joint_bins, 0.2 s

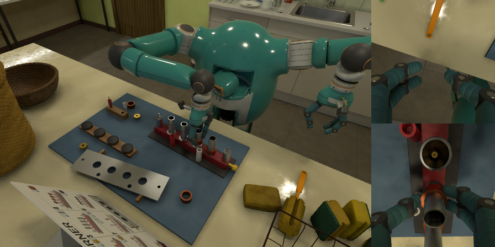R joints 101 48 -73 111 -83 89 97, 400 -60 86, 0 -1 -100, -97 22 0, 28, tips 0 -23 145, 12 21 146, -12 22 146. L joints 126 103 -94 129 -64 92 -37, 319 314 190, 0 0 -100, 3 -100 0, 32, tips 0 25 145, 12 -24 147, -12 -24 147. Torso joints 469. Base. Camera 970 66 683, -71 -21 -67, -31 95 2

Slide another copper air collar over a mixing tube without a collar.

123 128 126 129 123 123 128 27 128 128 128 128 128 128 128 128 128 128 128 128 128 128 128 128 65 128 128 128 128 128 128 128 128 128 128 128 128 128
